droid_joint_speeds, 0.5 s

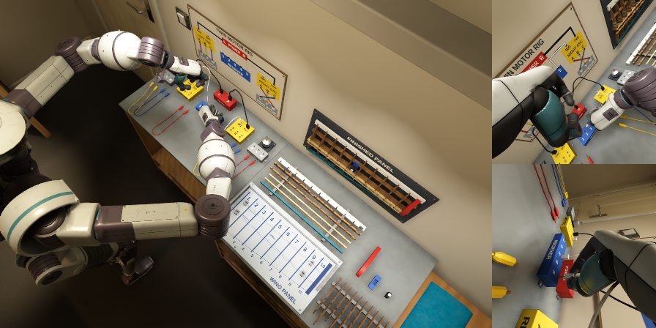R joints 106 44 -106 96 36 -5 -7, 843 -68 63, 74 12 -66, -1 99 17, 0, tips 22 45 153, 25 72 155, 9 55 79. L joints 103 28 -64 103 58 -86 42, 759 -38 311, 0 1 -100, -91 42 0, 8, tips 24 -38 133, 26 -78 136, 9 -55 93. Torso joints 469. Base. Camera 286 -821 1421, 30 31 -90, 70 -71 -1

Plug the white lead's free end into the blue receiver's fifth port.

[0.01, 0.00, 0.00, 0.00, 0.00, 0.00, 0.00, 1.00, 0.000, 0.000, 0.000, 0.000, 0.000, 0.000, 0.000, 0.000, 0.000, -0.03, 0.20, 0.14, 0.20, 0.41, 0.10, -0.54, 0.94, 0.000, 0.000, 0.000, 0.000, 0.000, 0.000, 0.000, 0.000, 0.000, -0.002, 0.000, 0.000, 0.000]
